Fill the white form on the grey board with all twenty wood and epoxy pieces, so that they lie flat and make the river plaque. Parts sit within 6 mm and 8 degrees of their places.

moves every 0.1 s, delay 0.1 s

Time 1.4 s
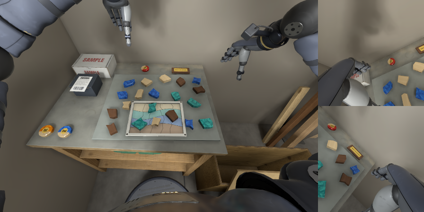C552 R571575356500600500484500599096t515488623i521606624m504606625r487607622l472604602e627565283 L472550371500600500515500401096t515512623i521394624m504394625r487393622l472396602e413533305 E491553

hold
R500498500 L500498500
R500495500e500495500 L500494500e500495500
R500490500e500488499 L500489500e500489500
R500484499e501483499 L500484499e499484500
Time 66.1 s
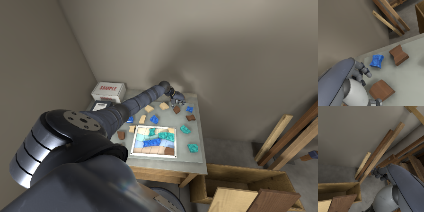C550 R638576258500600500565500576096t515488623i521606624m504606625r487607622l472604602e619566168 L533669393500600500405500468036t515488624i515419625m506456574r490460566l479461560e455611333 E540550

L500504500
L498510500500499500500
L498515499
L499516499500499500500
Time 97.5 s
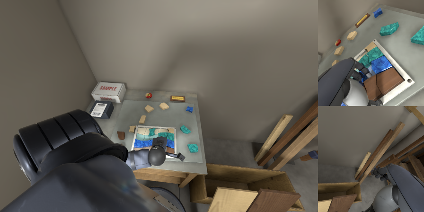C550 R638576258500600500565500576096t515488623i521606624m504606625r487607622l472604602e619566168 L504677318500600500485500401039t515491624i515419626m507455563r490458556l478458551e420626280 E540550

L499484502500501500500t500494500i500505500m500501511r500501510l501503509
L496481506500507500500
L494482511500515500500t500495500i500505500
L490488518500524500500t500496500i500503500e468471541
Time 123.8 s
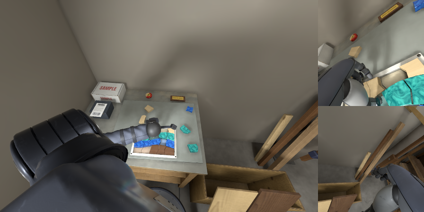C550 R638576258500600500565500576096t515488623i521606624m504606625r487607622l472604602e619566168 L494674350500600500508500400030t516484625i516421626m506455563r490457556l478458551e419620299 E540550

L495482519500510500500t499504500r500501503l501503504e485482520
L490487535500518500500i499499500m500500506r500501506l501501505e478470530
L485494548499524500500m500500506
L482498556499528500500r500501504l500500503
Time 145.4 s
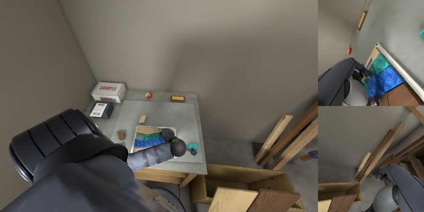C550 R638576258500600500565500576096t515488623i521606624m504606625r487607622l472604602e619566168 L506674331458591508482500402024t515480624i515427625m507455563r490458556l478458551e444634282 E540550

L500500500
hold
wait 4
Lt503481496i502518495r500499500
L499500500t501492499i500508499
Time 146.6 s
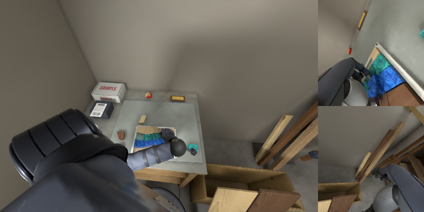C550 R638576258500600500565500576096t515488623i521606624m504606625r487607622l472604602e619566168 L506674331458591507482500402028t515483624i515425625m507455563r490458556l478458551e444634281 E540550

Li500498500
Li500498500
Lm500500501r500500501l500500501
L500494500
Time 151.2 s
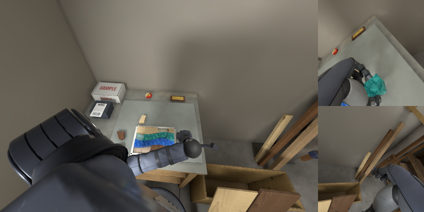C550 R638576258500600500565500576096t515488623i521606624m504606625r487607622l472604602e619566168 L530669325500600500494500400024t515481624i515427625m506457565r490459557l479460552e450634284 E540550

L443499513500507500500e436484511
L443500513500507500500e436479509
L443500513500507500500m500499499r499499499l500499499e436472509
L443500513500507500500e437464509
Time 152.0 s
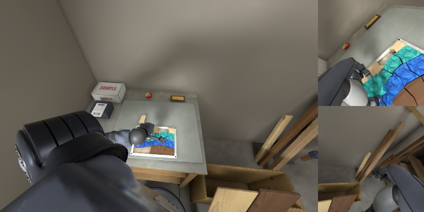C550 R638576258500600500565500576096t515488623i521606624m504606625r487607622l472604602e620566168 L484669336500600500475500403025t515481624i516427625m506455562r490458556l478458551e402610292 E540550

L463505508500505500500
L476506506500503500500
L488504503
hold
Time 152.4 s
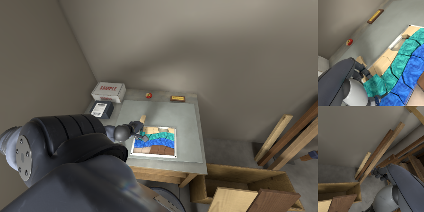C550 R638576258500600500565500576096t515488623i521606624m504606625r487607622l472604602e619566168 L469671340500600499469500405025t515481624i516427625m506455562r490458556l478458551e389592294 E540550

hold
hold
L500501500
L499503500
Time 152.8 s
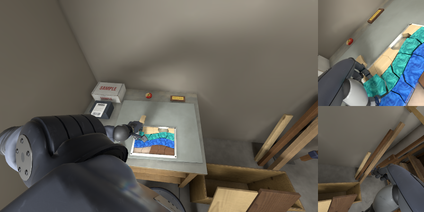C550 R638576258500600500565500576096t515488623i521606624m504606625r487607622l472604602e619566168 L469671340500600500469500405025t515481624i516427625m506455562r490458556l478458551e389592294 E540550

L499504499
L500505499
L500505500
L500504500
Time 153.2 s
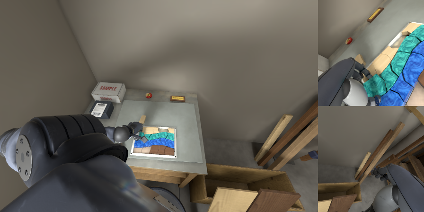C550 R638576258500600500565500576096t515488623i521606624m504606625r487607622l472604602e619566168 L469674339500600500469500405025t515481624i516427625m506455562r490458556l478458551e390594293 E540550

L501503500
hold
hold
hold
Lt501489498i501511498
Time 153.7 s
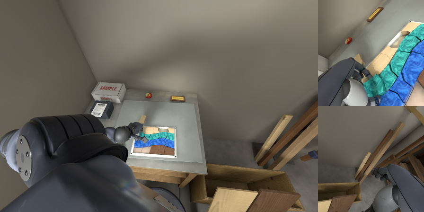C550 R638576258500600500565500576096t515488623i521606624m504606625r487607622l472604602e619566168 L469674340500600500469500405025t515481624i515427625m506455562r490458556l478458551e390594293 E540550

Lt500499500i500500501
Lt500501500i500498500
Lt500502500i500497500
Lt500502500i500497500
Lt500502500i500497500
hold
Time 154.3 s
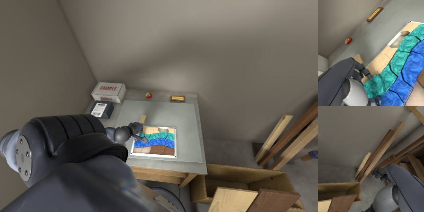C550 R638576258500600500565500576096t515488623i521606624m504606625r487607622l472604602e619566168 L469674339500600500469500405029t514485624i515425625m506455562r490458556l478458551e390594293 E540550

Li500497500
L499497500i500497500
L499490500
L504488501500504500500t501494500i500504500m500501512r500502510l501503509e497488514
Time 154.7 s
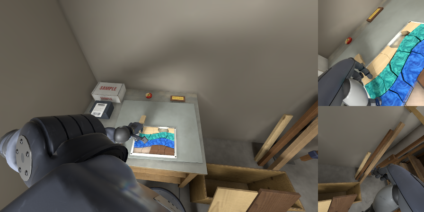C550 R638576258500600500565500576096t515488623i521606624m504606625r487607622l472604602e619566168 L469674339500600500469500405031t514485624i515423625m506455562r490458556l478458551e390594293 E540550

L511491503500510500500e500488522
L522496506499520500500i500505500
L534499509499531500500t500496500i500505500
L540500512500538500500t500496500i500505500
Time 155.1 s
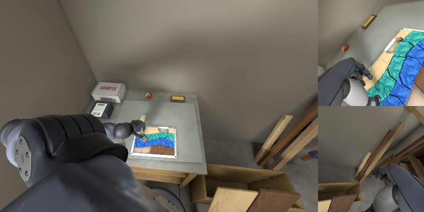C550 R638576258500600500565500576096t515488623i521606624m504606625r487607622l472604602e620566168 L474670341500600499454499411024t515480624i515427625m506456574r490460566l479461559e390589302 E540550

L541500512500539500500t500496500i500505500e521495540
L540500511500538500500t500496500i500505500e523504530
L538500510500535499500t500496500i500505500e525508526
L536500510500533499500t500496500i500505500e528507528
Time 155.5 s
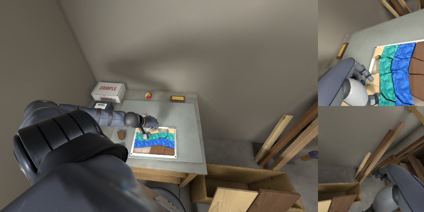C550 R638576258500600500565500576096t515488623i521606624m504606625r487607622l472604602e619566168 L493670345498600500411499455015t515475624i516433625m506456574r490460566l479461560e402589322 E540550

L531502509500529499500t500496500i500505500e527506525
L524503507500522499500t499495500i500505500
L514502503499513499500t499495500i500505500
L506500500t500495500i501506500
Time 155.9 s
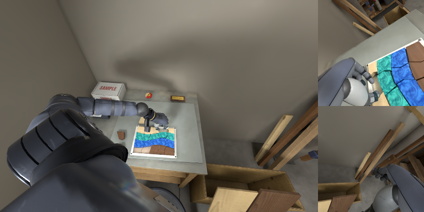C550 R638576257500600500565500576096t515488623i521606624m504606625r487607622l472604602e619566168 L505671349499600500400499491007t515470624i516440626m506456574r490460566l479461560e411591329 E540550

Lt500495500i501506500
Lt500495500i501506500
Lt500495500i500505500
Lt500495500
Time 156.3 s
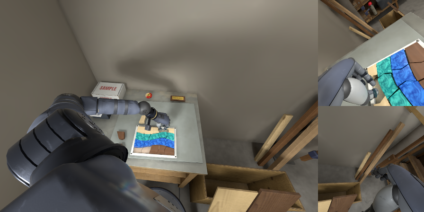C550 R638576258500600500565500576096t515488623i521606624m504606625r487607622l472604602e620566168 L506671349500600500400500493000t515464625i517446626m506456574r490460566l479461560e412591330 E540550

Lt500495500
L500504500t500498499i500503499
L500510500t500495498i501505498m500500498r500500498l500500499
L500513500m500500497r500500497l500500498
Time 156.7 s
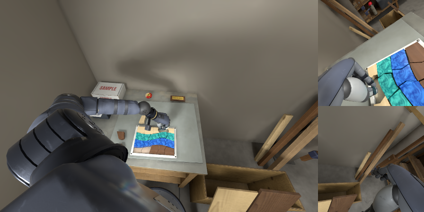C550 R638576258500600500565500576096t515488623i521606624m504606625r487607622l472604602e619566168 L506672349500600500400500493000t515461625i517450625m506456574r490460566l479461560e412592329 E540550

L500512500t500495499i500501500l500500498
L500509500
L500505499r500499500
L500502499t501494498i501503499
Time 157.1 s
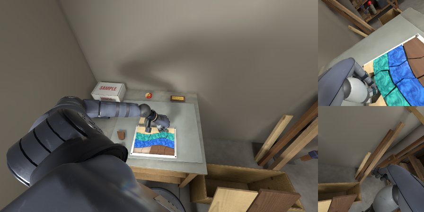C550 R638576258500600500565500576096t515488623i521606624m504606625r487607622l472604602e619566168 L506677349500600499400500493000t515461625i517450625m506456571r490460563l478461557e413595329 E540550

L500501497m500500499r500500499l501500499
Lr500500499l501499499
Lt500497499i500501500
L500498500
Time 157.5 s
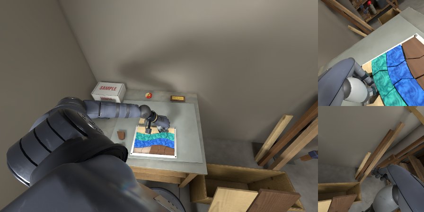C550 R638576258500600500565500576096t515488623i521606624m504606625r487607622l472604602e619566168 L506677348500600500400500493000t515461625i517450625m506456571r490459563l479460557e413595328 E540550

L500496501t500495498i500502499m500500501r500500501l500500501
L500493502i501504498m500500499r500500499l500500499
L500490503
L500488502m500500498
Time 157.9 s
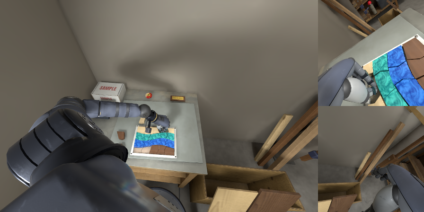C550 R638576258500600500565500576096t515488623i521606624m504606625r487607622l472604602e619566168 L506675348500600500400500493000t515460624i517449625m506456570r490459562l479460556e413593329 E540550

L500487501i500504499r500500499
L500485501m500500499
L501484501l500500499
L502487501r500499499
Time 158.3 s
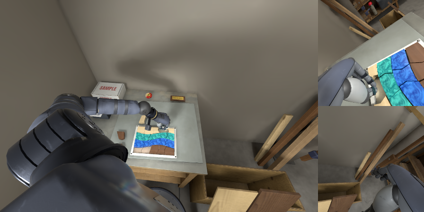C550 R638576258500600500565500576096t515488623i521606624m504606625r487607622l472604602e619566168 L506669349500600500400500493000t514460624i517449625m506456569r490459561l479460555e411590330 E540550

L504492501
L504496501
L503499501
L502500501i501503499
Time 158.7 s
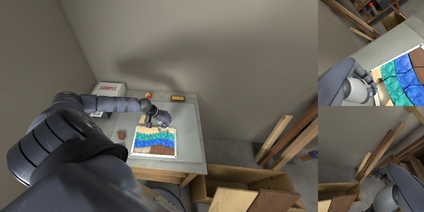C550 R638576258500600500565500576096t515488623i521606624m504606625r487607622l472604602e619566168 L507666350500600500400500493000t514460624i517449625m506456569r490458560l478460555e412590331 E540550

hold
hold
L498500501500501500500
L492501505500502500500t501500500i500500499r500500501l501500501
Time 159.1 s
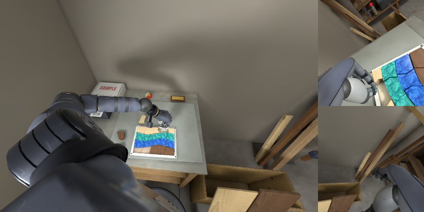C550 R638576258500600500565500576096t515488623i521606624m504606625r487607622l472604602e619566168 L508666350500600499400500493000t514460624i518449626m506456569r490458560l478460555e412590331 E540550

L484501509500503500500t500510500i498489501m500500503r500500502l501500502
L472502516500505500500t500520500i498478501m500500505r500500503l500501504
L462503523500507500500t500521500i498478500m500500505l500501504
L455504527500508500500t500513500m500500502r500500502
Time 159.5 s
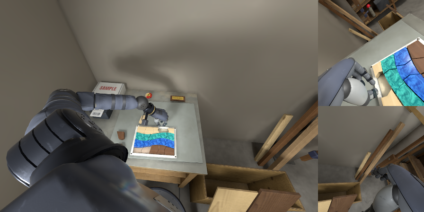C550 R638576258500600500565500576096t515488623i521606624m504606625r487607622l472604602e619566168 L499667355499600500400499499014t515473624i516433626m506456572r490459563l479461558e408583331 E540550

L452503528500509500500m500500501r500500502
L453502527500509500500
L458502525500508500500r500501501
L469503519500507500500i500501500
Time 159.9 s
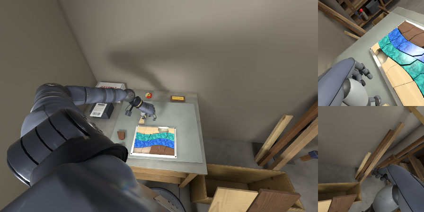C550 R638576258500600500565500576096t515488623i521606624m504606625r487607622l472604602e619566168 L481668366500600500401500510027t515482624i515424625m506456574r490459565l479461560e405579330 E540550

L480503512500505500500r500501501
L490502505t500499500
hold
hold
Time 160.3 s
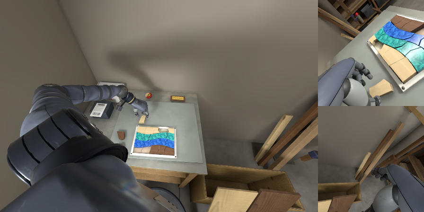C550 R638576257500600500565500576096t515488623i521606624m504606625r487607622l472604602e619566168 L471669372500600500401500517026t515482624i515425625m506456574r490460566l479461560e404579329 E540550

L500500500
L500501500
L500507500500501500500
L500512500
L501515499500501500500
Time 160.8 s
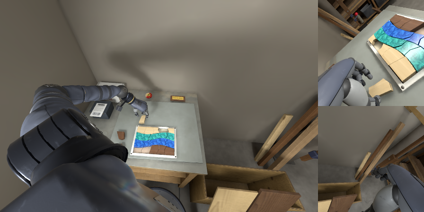C550 R638576258500600500565500576096t515488623i521606624m504606625r487607622l472604602e619566168 L471670372500600500402500518026t515481624i515425625m506456574r490460566l479461560e404580329 E540550

L501514500t500497500i500504500
L501511500
L500507500t501492499i501509498m500500498r500500498l500500498
Lt500496500i500505500m499500500r499500500l501500500
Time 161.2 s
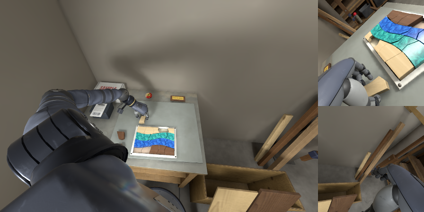C550 R638576258500600500565500576096t515488623i521606624m504606625r487607622l472604602e619566168 L471676372500600500402500519022t515479624i515428625m507456574r490460566l479461560e407585329 E540550

Lm500500501r500500501
Lt500499500i500501500m500500501r500500501l500500501
Lt501491498i501509497m500500498r500499498l500499498
Lt501484496i502516495m500500497r500500497l500500497
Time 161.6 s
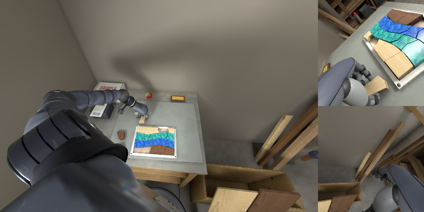C550 R638576258500600500565500576096t515488623i521606624m504606625r487607622l472604602e619566168 L471677372500600500402500519017t515476624i516432625m506456574r490460566l479461560e407586329 E540550

L500499500t501483495i502516495m500500497r500500497l501500497
L500493500t501481495i502517495m500500497r500500497l501499497
L501486500500501500500m500500497r500500497l501499498
L505482497500506500500m500500497r500500497l500500498
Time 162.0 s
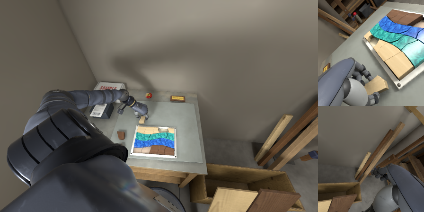C550 R638576258500600500565500576096t515488623i521606624m504606625r487607622l472604602e619566168 L471675372500600500402500519014t515474624i515433624m506456570r490460562l479460555e406584329 E540550

L511483493500513500500m500500497r500500497l500500498
L521488487500523500500
L529494482500531500500t502483496m500500497r500499497l500499498
L534498480500536500500e531521513
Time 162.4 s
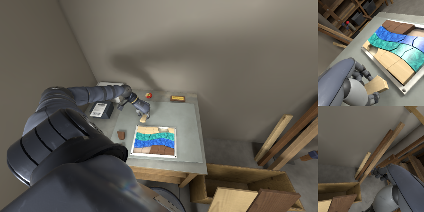C550 R638576258500600500565500576096t515488623i521606624m504606625r487607622l472604602e620566168 L478669368500600500410500543014t515474624i515433625m506456566r490460559l479460553e411586332 E540550

L536500478499539500500e538521515
L537500478499540500500m500499498r500499499l500499499
L536501478500540500500
L534502479500538500500
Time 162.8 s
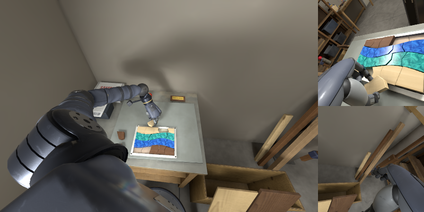C550 R638576258500600500565500576096t515488623i521606624m504606625r487607622l472604602e619566168 L493669358500600500449500586015t515474624i515433625m506455563r490458557l478459551e428595337 E540550

L531503480500535501500r499499499
L524505485500526501500
L516506490500517500500
L507504495500508500500
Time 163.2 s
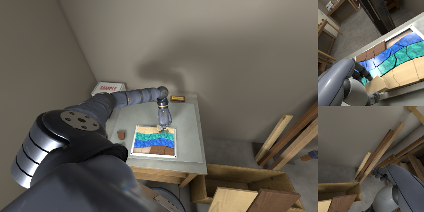C550 R638576258500600500565500576096t515488623i521606624m504606625r487607622l472604602e619566168 L505671351500600500492500600015t515474624i515433625m506455563r490458556l478458551e443600340 E540550

hold
hold
hold
L500500500500500500500
